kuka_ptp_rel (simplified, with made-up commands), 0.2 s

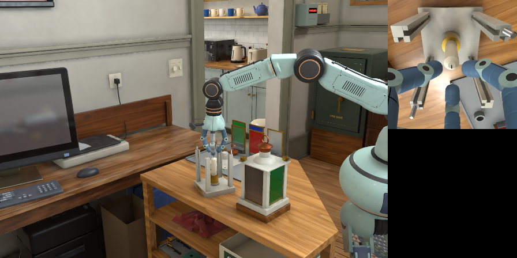R joints 99 58 54 8 68 83, -128 -667 170, -2 -2 -100, -100 9 1, 26, tips 0 -21 146, 18 10 146, -18 10 146. Torso joints 272. Base. Camera 1260 -651 693, -95 -6 -30, -6 100 -3

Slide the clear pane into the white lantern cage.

PTP_REL {A1 1.44, A2 -1.71, A3 0.90, A4 -0.57, A5 0.56, A6 0.30}
GRIP(29.1)
